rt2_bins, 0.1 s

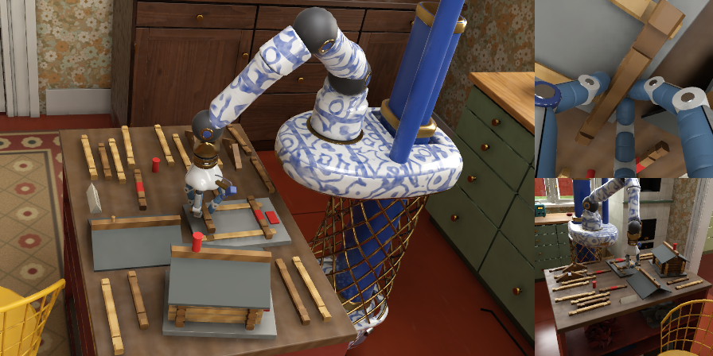R 454 125 59, -6 -1 -100, 100 1 -6, 16, tips 0 -22 146, 9 8 145, -11 8 144. Base. Camera 876 1330 1077, -36 -74 -57, -93 32 17

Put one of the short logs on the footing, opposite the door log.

0 128 130 123 128 128 128 254 128 128 128 128 128 128 128 128 128 128 128 128
